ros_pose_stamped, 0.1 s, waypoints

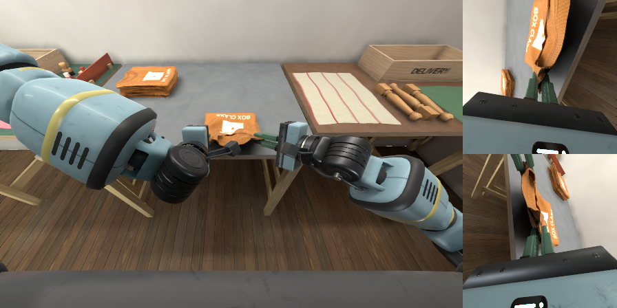R 529 -78 75, 62 70 -36, 51 0 86, 7. L 526 71 72, 86 -5 -52, -52 -1 -86, 8. Base. Head 0 52. Camera 221 0 395, 62 0 -79, 0 -100 0
right_pose: {position: {x: 0.5288, y: -0.0783, z: 0.0753}, orientation: {x: 0.437, y: 0.701, z: 0.556, w: 0.095}}
right_gripper: {position: 0.0070}
left_pose: {position: {x: 0.5263, y: 0.0715, z: 0.0719}, orientation: {x: -0.608, y: 0.622, z: -0.365, w: 0.330}}
left_gripper: {position: 0.0084}
base: {forward: 0.0000, left: 0.0000, turn_left: 0.000}
head: {pan: 0.001, tilt: 0.908}

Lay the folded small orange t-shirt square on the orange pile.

right_pose: {position: {x: 0.5492, y: -0.0780, z: 0.1280}, orientation: {x: 0.480, y: 0.708, z: 0.517, w: 0.039}}
right_gripper: {position: 0.0000}
left_pose: {position: {x: 0.5453, y: 0.0711, z: 0.1263}, orientation: {x: -0.636, y: 0.646, z: -0.320, w: 0.275}}
left_gripper: {position: 0.0075}
base: {forward: 0.0002, left: 0.0000, turn_left: 0.000}
head: {pan: 0.000, tilt: 0.906}
